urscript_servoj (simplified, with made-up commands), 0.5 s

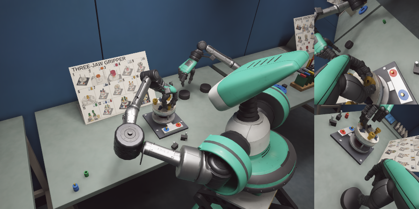R joints 79 63 -44 92 109 -92 -50, 519 -278 113, 0 0 -100, 18 98 0, 21, tips 15 22 124, 15 72 126, 6 44 74, -10 40 66, -21 39 59. L joints 116 33 -87 98 125 -69 -41, 453 -26 135, 1 0 -100, 23 97 0, 16, tips 20 -31 124, 25 -62 125, 6 -61 125, -10 -43 56, -22 -42 51. Torso joints 162. Base. Camera -62 700 840, 49 -61 -62, -77 -64 2
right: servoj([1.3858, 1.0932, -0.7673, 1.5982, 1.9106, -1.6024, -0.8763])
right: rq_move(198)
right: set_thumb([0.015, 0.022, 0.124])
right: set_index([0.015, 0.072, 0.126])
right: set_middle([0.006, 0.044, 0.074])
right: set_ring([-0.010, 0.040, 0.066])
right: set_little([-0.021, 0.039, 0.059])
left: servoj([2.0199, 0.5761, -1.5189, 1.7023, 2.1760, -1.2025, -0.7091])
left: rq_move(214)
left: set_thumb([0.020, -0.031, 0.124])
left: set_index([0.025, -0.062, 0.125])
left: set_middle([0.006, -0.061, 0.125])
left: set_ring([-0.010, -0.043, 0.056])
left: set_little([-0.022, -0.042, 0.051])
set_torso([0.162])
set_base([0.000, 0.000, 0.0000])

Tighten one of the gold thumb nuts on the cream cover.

right: servoj([1.3827, 1.0933, -0.7683, 1.5967, 1.9107, -1.6005, -0.8791])
right: rq_move(197)
right: set_thumb([0.014, 0.021, 0.125])
right: set_index([0.014, 0.071, 0.126])
right: set_ring([-0.010, 0.041, 0.066])
left: servoj([1.9611, 0.4376, -1.4653, 1.5014, 2.2755, -1.4624, -1.0944])
left: rq_move(255)
left: set_thumb([0.017, -0.069, 0.105])
left: set_index([0.021, -0.043, 0.117])
left: set_middle([0.005, -0.045, 0.117])
left: set_ring([-0.011, -0.043, 0.055])
left: set_little([-0.021, -0.041, 0.051])
set_torso([0.163])
set_base([0.000, 0.000, -0.0004])
